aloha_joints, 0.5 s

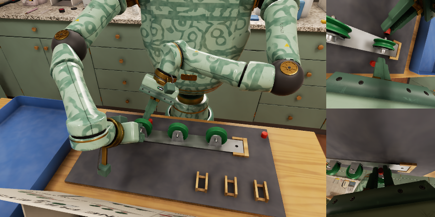R joints 78 19 -86 57 159 -127 77, 457 -113 49, -65 24 -72, 0 -95 -32, 16. L joints 70 7 -92 114 64 -95 140, 362 -110 52, 35 -38 -85, 0 -91 41, 0. Torso joints 331. Base. Camera 894 58 522, -76 -16 -62, -19 98 -2
[1.214, 0.129, -1.611, 1.994, 1.125, -1.666, 2.452, 0.00, 1.370, 0.334, -1.506, 0.994, 2.771, -2.218, 1.337, 0.14, 0.331, 0.000, 0.000, 0.000]

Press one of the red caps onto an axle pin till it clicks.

[1.225, 0.136, -1.605, 1.967, 1.128, -1.632, 2.414, 0.00, 1.360, 0.364, -1.501, 1.055, 2.750, -2.185, 1.350, 0.00, 0.332, 0.000, 0.000, 0.000]
